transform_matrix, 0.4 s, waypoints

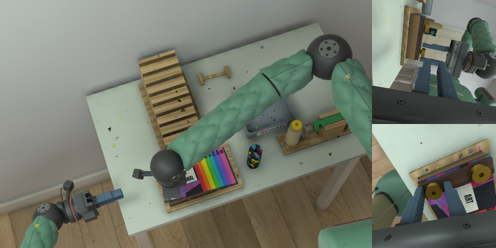R 499 311 64, 0 0 -100, 99 -15 0, 33. L 531 460 83, 3 -100 0, 0 0 100, 12. Base. Camera -30 371 1708, 40 -9 -91, -30 -95 -4
right matrix: 0.151 0.989 -0.003 0.499 0.989 -0.151 0.000 0.311 0.000 -0.003 -1.000 0.064; gripper: 0.033
left matrix: 0.999 -0.004 0.034 0.531 0.034 -0.001 -0.999 0.460 0.004 1.000 -0.001 0.083; gripper: 0.012
base: 0.000 0.000 0.000

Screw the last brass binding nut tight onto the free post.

right matrix: 0.112 0.994 0.004 0.500 0.994 -0.112 -0.002 0.311 -0.002 0.004 -1.000 0.064; gripper: 0.000
